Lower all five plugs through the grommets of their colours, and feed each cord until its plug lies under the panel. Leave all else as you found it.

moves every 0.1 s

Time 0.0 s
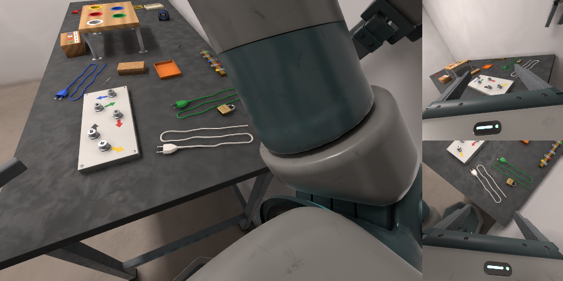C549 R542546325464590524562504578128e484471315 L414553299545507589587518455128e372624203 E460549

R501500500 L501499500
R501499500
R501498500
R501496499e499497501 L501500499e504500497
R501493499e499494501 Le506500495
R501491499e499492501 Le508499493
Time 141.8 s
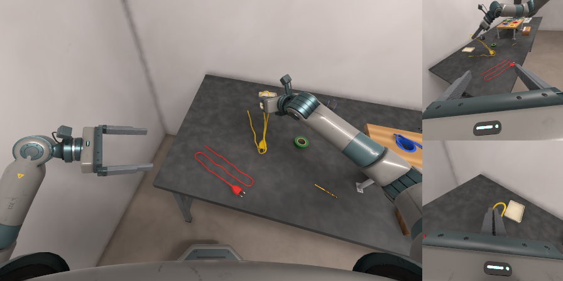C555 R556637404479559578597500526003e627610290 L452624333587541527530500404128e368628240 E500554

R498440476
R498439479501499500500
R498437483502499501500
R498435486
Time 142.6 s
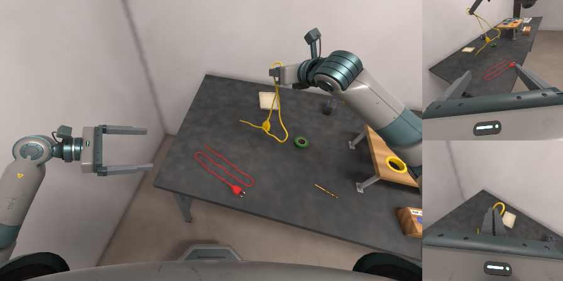C555 R555595394478555581597500526003e634594297 L452624333587541527530500405128e368628240 E500554

R500438494503500501500e498472520
R500443494e499473518
R500449495503500501500
R500455495
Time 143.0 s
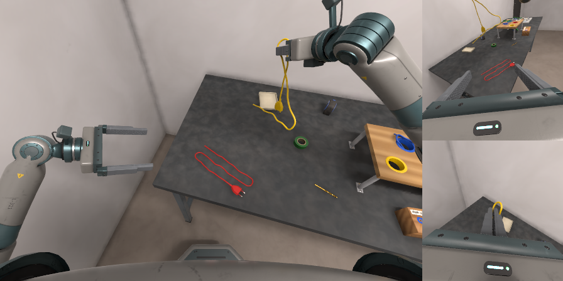C555 R555576392478552582597500526003e634585303 L452624333587541527530500405128e368628239 E500554

R500463495502500500500
R501469495502500500500
R501476496
R501481497
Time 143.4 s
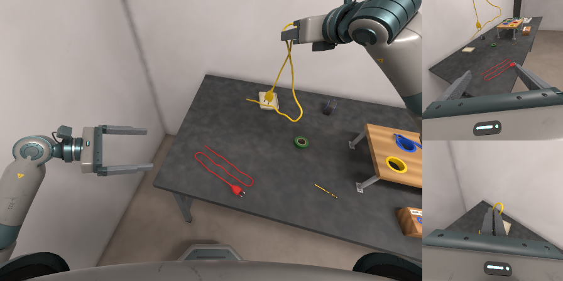C555 R555565391478550583597500526003e633580306 L452624333587541527530500405128e368628239 E500554

R500488498
hold
hold
hold
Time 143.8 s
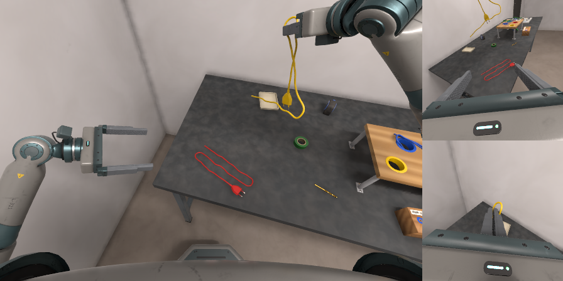C555 R555562391477550583596500526003e633578307 L452624333587541527530500405128e368628239 E500554

hold
hold
hold
hold
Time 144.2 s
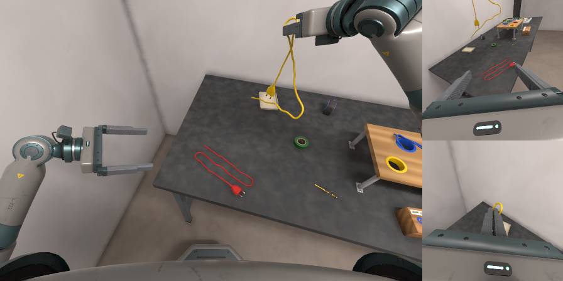C555 R555562391477550583596500526003e633578307 L452624333587541527530500405128e368628239 E500554

hold
hold
hold
hold
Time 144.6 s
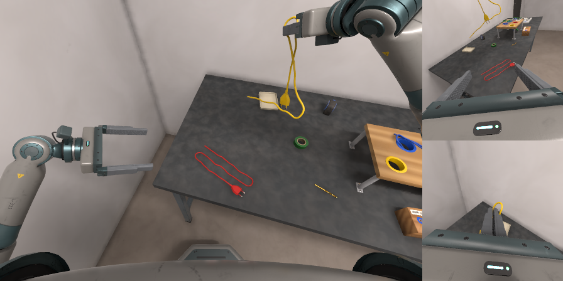C555 R555562391477550583596500526003e633578307 L452624333587541527530500405128e368628239 E500554

hold
hold
B499496500
B499489501
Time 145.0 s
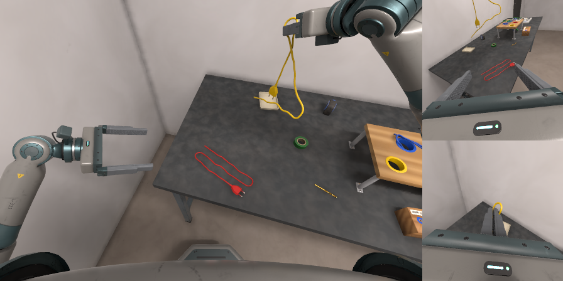C555 R555562391477550583596500526003e633578307 L452624333587541527530500405128e368628239 E500554

B498481501
B497474501
B495468501
B495461502
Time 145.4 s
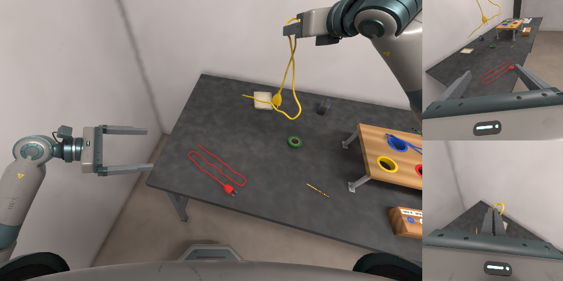C555 R555562391477550583597500526003e634578306 L452624333587541527530500404128e368628239 E500554

B494455502
B494450502
B493446502
B492441503
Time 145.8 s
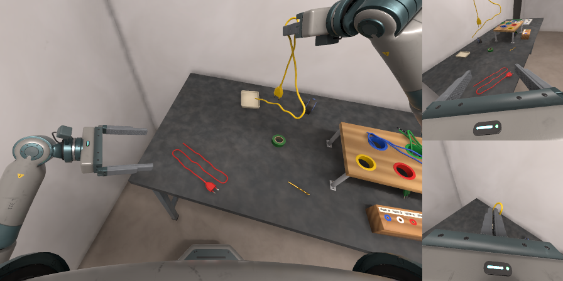C555 R555562391478550584597500526003e633578307 L452624333587541527530500404128e368628239 E500554

B491436503
B491432503
B491429503
B491427503
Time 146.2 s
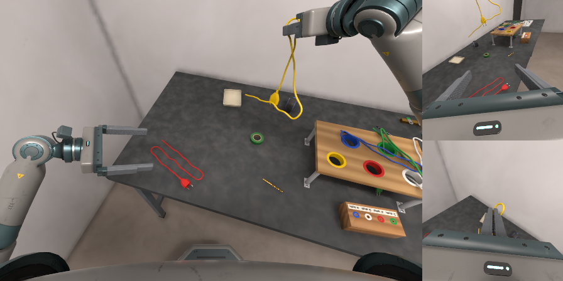C555 R555562391477550584597500526003e633578307 L452624333587541527530500404128e368628240 E500554

B491426503
B490425503
B490424503
B490424503
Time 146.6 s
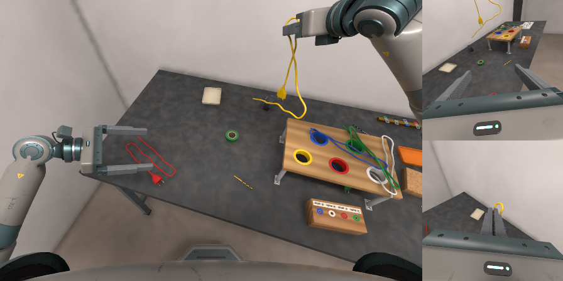C555 R555562391477550583596500526003e633578307 L452624333587541527530500405128e368628239 E500554

B490426503
B490427503
B491429503
B492432503
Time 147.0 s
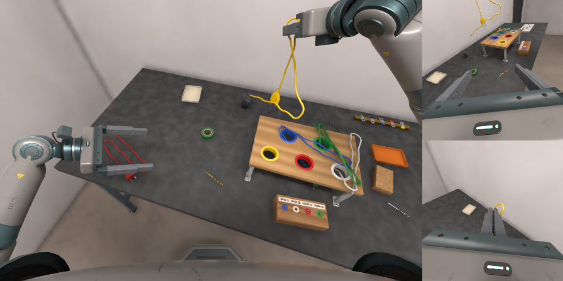C555 R555562391477550583596500526003e633578307 L451624333587541527530500405128e368628240 E500554

B492436503
B492440502
B493445502
B494450502
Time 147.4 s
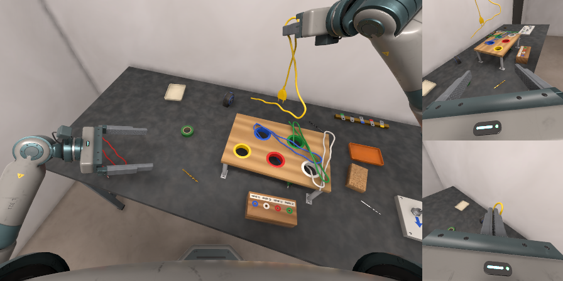C555 R555562391477550583596500526003e632578307 L451623333587541527530500405128e367628240 E500554

B494455502
B494460502
B496467502
B497474501
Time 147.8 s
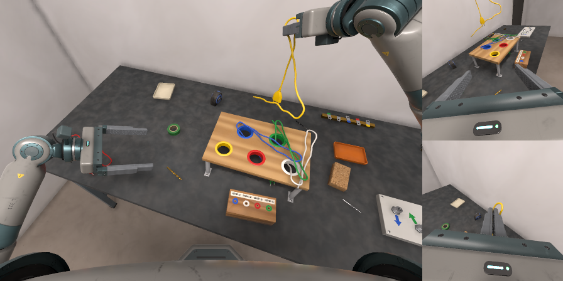C555 R555562391477550583596500526003e632578307 L451623333587541527530500405128e367628240 E500554

B497481500
B498487500
hold
hold
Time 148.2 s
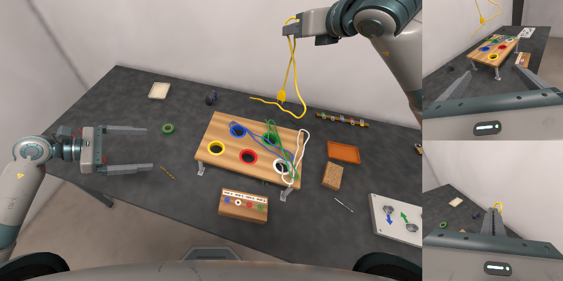C555 R555562391477550583596500526003e632578307 L451623333587541527530500405128e367628240 E500554

hold
hold
hold
hold
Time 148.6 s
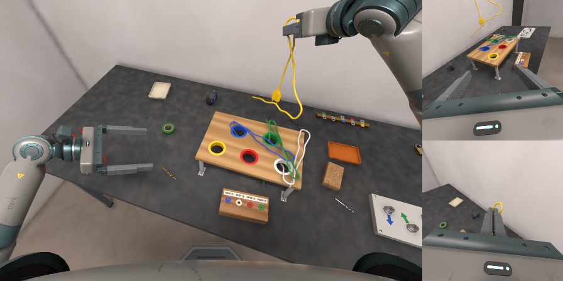C555 R555562391477550583597500526003e633578307 L452624333587541527530500405128e368628239 E500554

hold
hold
hold
hold
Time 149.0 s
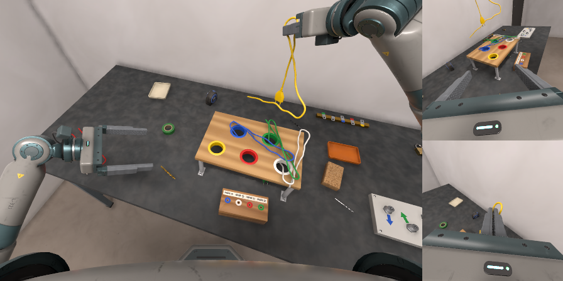C555 R555562391477550583596500526003e633578307 L452624333587541527530500405128e368628239 E500554

hold
hold
hold
hold
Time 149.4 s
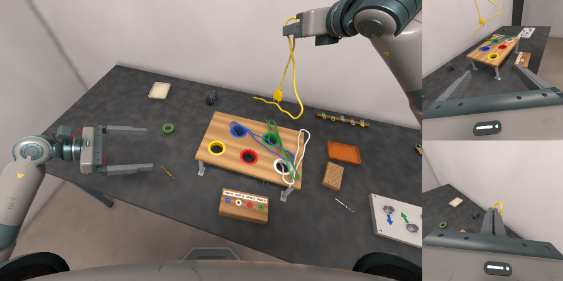C555 R555562391477550583597500526003e633578307 L452624333587541527530500405128e368628239 E500554

hold
hold
hold
hold
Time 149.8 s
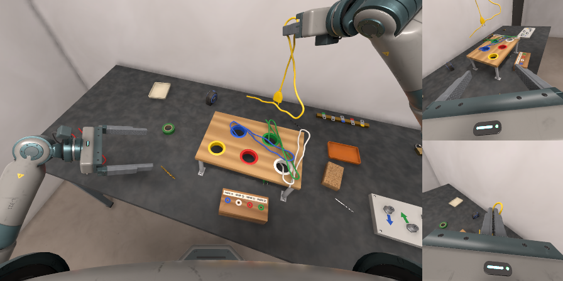C555 R555562391477550583597500526003e633578307 L452624333587541527530500405128e368628239 E500554

hold
hold
hold
hold
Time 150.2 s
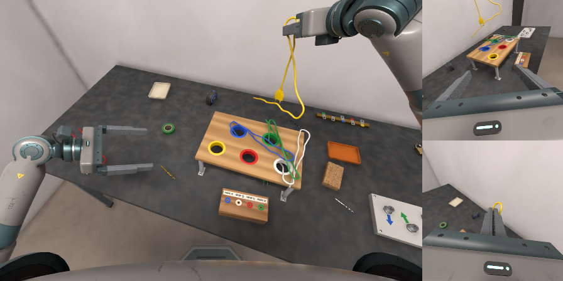C555 R555562391477550583596500526003e633578307 L452624333587541527530500405128e368628239 E500554

hold
hold
hold
hold
